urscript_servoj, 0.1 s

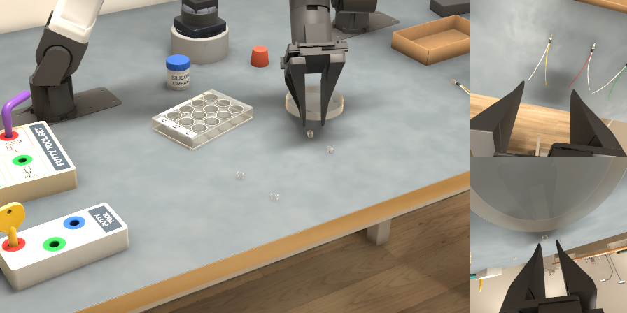R joints 59 26 97 55 131 92, 324 -13 826, 57 -32 -75, 53 84 5, 24. L joints 1 26 75 81 90 -1, 398 295 912, -3 -1 -100, 4 100 -1, 75. Camera 1064 -676 1386, -69 49 -54, 57 82 2
servoj([1.0293, 0.4586, 1.6925, 0.9629, 2.2866, 1.5993]) # right
rq_move(172) # right
servoj([0.0152, 0.4576, 1.3006, 1.4115, 1.5630, -0.0242]) # left
rq_move(0) # left

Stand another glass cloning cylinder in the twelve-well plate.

servoj([1.0293, 0.4624, 1.6925, 0.9629, 2.2891, 1.5959]) # right
rq_move(189) # right
